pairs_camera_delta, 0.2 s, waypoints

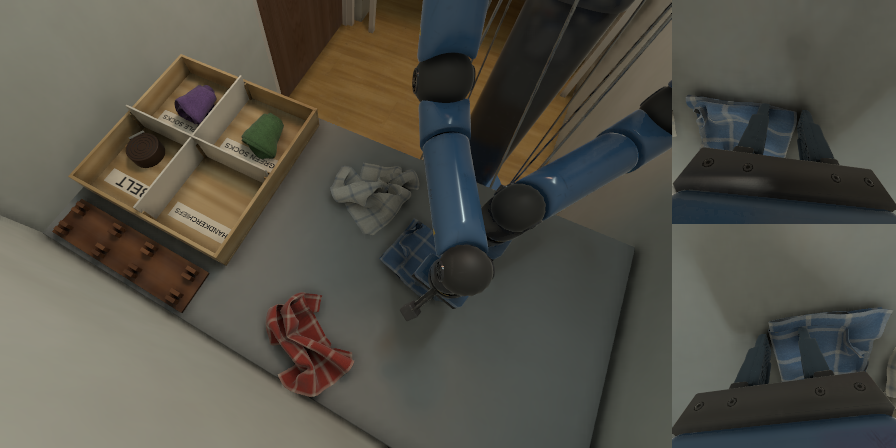R 199 133 706, 5 29 96, -76 -61 22, 37. L 269 58 733, -7 37 93, 75 63 -20, 38. Base. Camera 731, -4 -37 -93

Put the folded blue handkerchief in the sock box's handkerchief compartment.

R: position x=+0 y=+0 z=+3 grip=-7 | L: position x=-1 y=+1 z=+4 rotation rx=+0.3 ry=-0.4 rz=-0.6 grip=-8 | base forward=+0 left=+0 turn_left=+0.0
